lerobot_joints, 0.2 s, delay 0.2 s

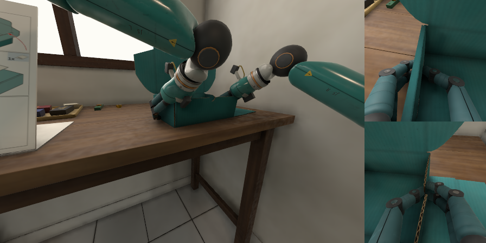R joints 38 51 14 119 -127 67 -87, 596 -310 37, 78 31 -54, 38 -92 2, 0, tips 0 -7 145, 12 8 146, -12 5 145. L joints 130 15 -96 90 -127 96 33, 560 -94 23, 76 21 -62, 28 -96 1, 5, tips 0 2 140, 12 -20 147, -12 -22 146. Torso joints 334. Base. Head -18 16. Camera 176 -28 102, 91 -30 -27, -31 -95 0
{"right_j1.pos": 37.7, "right_j2.pos": 50.5, "right_j3.pos": 13.6, "right_j4.pos": 118.9, "right_j5.pos": -127.0, "right_j6.pos": 66.8, "right_j7.pos": -87.5, "right_grip.pos": 0, "right_thumb_x.pos": 0.0, "right_thumb_y.pos": -7.4, "right_thumb_z.pos": 144.7, "right_index_x.pos": 11.5, "right_index_y.pos": 8.0, "right_index_z.pos": 146.1, "right_middle_x.pos": -11.5, "right_middle_y.pos": 5.1, "right_middle_z.pos": 145.2, "left_j1.pos": 130.0, "left_j2.pos": 15.4, "left_j3.pos": -96.2, "left_j4.pos": 90.1, "left_j5.pos": -127.5, "left_j6.pos": 95.5, "left_j7.pos": 33.3, "left_grip.pos": 4, "left_thumb_x.pos": 0.0, "left_thumb_y.pos": 1.5, "left_thumb_z.pos": 139.8, "left_index_x.pos": 11.5, "left_index_y.pos": -19.9, "left_index_z.pos": 146.8, "left_middle_x.pos": -11.5, "left_middle_y.pos": -21.9, "left_middle_z.pos": 146.5, "t1.pos": 333.9, "forward.pos": 0.0, "left.pos": 0.0, "turn_left.pos": 0.0, "pan.pos": -18.1, "tilt.pos": 16.0}

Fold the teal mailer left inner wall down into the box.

{"right_j1.pos": 36.1, "right_j2.pos": 48.9, "right_j3.pos": 13.2, "right_j4.pos": 119.5, "right_j5.pos": -129.2, "right_j6.pos": 64.7, "right_j7.pos": -88.2, "right_grip.pos": 0, "right_thumb_x.pos": 0.0, "right_thumb_y.pos": 19.9, "right_thumb_z.pos": 127.2, "right_index_x.pos": 11.5, "right_index_y.pos": -14.5, "right_index_z.pos": 134.3, "right_middle_x.pos": -11.5, "right_middle_y.pos": -16.6, "right_middle_z.pos": 133.2, "left_j1.pos": 130.9, "left_j2.pos": 16.2, "left_j3.pos": -96.1, "left_j4.pos": 91.4, "left_j5.pos": -127.5, "left_j6.pos": 95.6, "left_j7.pos": 33.2, "left_grip.pos": 0, "left_thumb_x.pos": 0.0, "left_thumb_y.pos": 2.6, "left_thumb_z.pos": 137.7, "left_index_x.pos": 11.5, "left_index_y.pos": -5.8, "left_index_z.pos": 139.8, "left_middle_x.pos": -11.5, "left_middle_y.pos": -13.9, "left_middle_z.pos": 143.5, "t1.pos": 332.9, "forward.pos": -0.1, "left.pos": -0.1, "turn_left.pos": 0.0, "pan.pos": -18.1, "tilt.pos": 16.0}
